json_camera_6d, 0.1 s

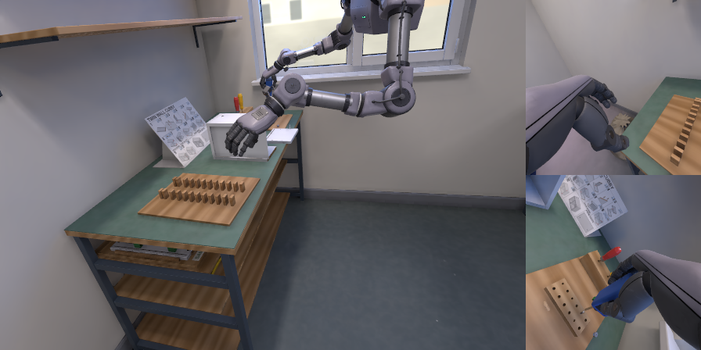R 35 -553 1835, -1 73 69, -100 6 -7, 35, tips 16 20 124, 22 69 125, 5 70 125, -13 67 122, -32 64 110. L -66 -89 870, -32 76 56, 74 -17 65, 65, tips 15 -6 124, 24 -87 125, 5 -87 125, -14 -86 122, -36 -87 109. Base. Camera 1417, -11 -88 -47
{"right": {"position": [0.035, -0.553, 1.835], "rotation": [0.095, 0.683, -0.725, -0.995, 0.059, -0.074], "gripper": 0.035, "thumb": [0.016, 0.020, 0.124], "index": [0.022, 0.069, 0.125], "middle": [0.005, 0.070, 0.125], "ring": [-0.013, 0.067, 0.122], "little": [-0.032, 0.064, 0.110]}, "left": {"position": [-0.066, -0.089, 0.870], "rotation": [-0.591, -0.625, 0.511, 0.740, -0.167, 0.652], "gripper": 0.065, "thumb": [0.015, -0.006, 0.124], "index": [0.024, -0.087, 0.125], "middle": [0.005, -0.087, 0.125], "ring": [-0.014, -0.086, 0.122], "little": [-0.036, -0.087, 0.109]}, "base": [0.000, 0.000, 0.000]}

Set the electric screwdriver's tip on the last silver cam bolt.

{"right": {"position": [0.034, -0.553, 1.837], "rotation": [0.095, 0.688, -0.720, -0.996, 0.061, -0.072], "gripper": 0.020, "thumb": [0.019, 0.058, 0.110], "index": [0.021, 0.049, 0.119], "middle": [0.005, 0.054, 0.118], "ring": [-0.015, 0.063, 0.121], "little": [-0.032, 0.064, 0.110]}, "left": {"position": [-0.066, -0.089, 0.871], "rotation": [-0.590, -0.625, 0.510, 0.740, -0.168, 0.651], "gripper": 0.065, "thumb": [0.015, -0.007, 0.124], "index": [0.024, -0.087, 0.125], "middle": [0.005, -0.087, 0.125], "ring": [-0.014, -0.087, 0.122], "little": [-0.037, -0.087, 0.109]}, "base": [0.000, 0.000, 0.000]}
